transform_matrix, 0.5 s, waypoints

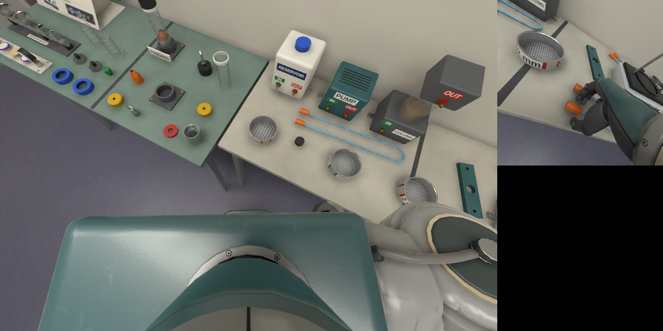R 32 -636 15, 10 8 -99, 79 -61 3, 37, tips 15 21 124, 23 73 126, 6 72 125, -10 40 67, -21 39 59. Base. Camera 100 -5 640, 31 0 -95, -2 -100 0
matrix: 0.605 0.790 0.097 0.032 0.787 -0.612 0.076 -0.636 0.119 0.031 -0.992 0.015; gripper: 0.037; thumb: 0.015 0.021 0.124; index: 0.023 0.073 0.126; middle: 0.006 0.072 0.125; ring: -0.010 0.040 0.067; little: -0.021 0.039 0.059
base: 0.000 0.000 0.000

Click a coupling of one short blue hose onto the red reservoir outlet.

matrix: 0.604 0.790 0.102 0.033 0.788 -0.612 0.074 -0.637 0.121 0.036 -0.992 0.015; gripper: 0.039; thumb: 0.015 0.021 0.125; middle: 0.006 0.073 0.125; ring: -0.010 0.041 0.066; little: -0.021 0.039 0.060
base: 0.000 -0.001 0.000
